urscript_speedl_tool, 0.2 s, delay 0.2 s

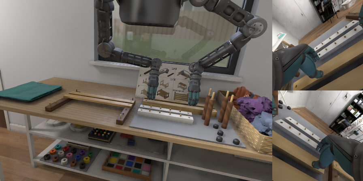R 139 344 965, 0 100 -1, -21 -1 -98, 43, tips 15 18 124, 21 76 125, 4 76 125, -12 77 122. L 363 344 918, 0 100 0, 22 0 98, 43, tips 15 -18 124, 21 -76 125, 4 -75 125, -13 -76 122. Base. Camera 426, 2 31 95, 100 -8 0

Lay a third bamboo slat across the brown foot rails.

speedl(in_tool([0.034, -0.010, 0.000, 0.00, 0.00, 0.00]), a=5) # right
rq_move(140) # right
set_thumb([0.000, 0.000, 0.000]) # right
set_index([0.000, 0.000, 0.000]) # right
set_middle([0.000, 0.000, 0.000]) # right
set_ring([0.000, 0.000, 0.000]) # right
speedl(in_tool([-0.032, 0.007, -0.003, 0.00, 0.00, 0.00]), a=5) # left
rq_move(141) # left
set_thumb([0.000, 0.000, 0.000]) # left
set_index([0.000, 0.000, 0.000]) # left
set_middle([0.000, 0.000, 0.000]) # left
set_ring([0.000, 0.000, 0.000]) # left
set_base([0.000, 0.000, 0.00])
